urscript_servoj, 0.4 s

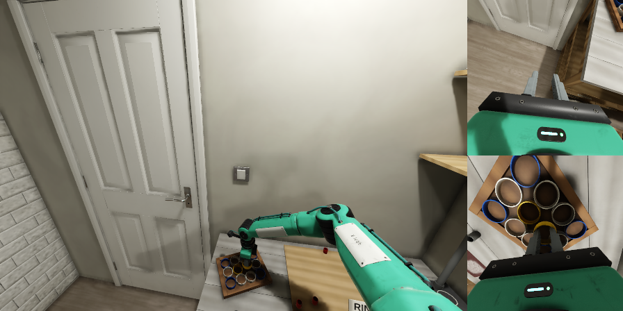R joints 72 40 -109 70 86 -58 -16, 643 -337 818, -1 0 -100, 77 -64 0, 20. L joints 38 58 -92 125 -6 -52 76, 435 190 863, 63 -27 -73, -40 -91 -1, 30. Torso joints 773. Base. Camera 141 -37 1604, 85 -38 -35, -41 -91 0
servoj([1.2595, 0.6995, -1.8942, 1.2288, 1.5040, -1.0064, -0.2833]) # right
rq_move(208) # right
servoj([0.6626, 1.0107, -1.6109, 2.1829, -0.1128, -0.9043, 1.3186]) # left
rq_move(186) # left
set_torso([0.773])
set_base([0.000, 0.000, 0.0000])

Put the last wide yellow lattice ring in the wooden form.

servoj([1.2490, 0.6943, -1.8928, 1.2189, 1.5005, -0.9960, -0.2842]) # right
rq_move(198) # right
set_base([0.000, 0.000, 0.0005])
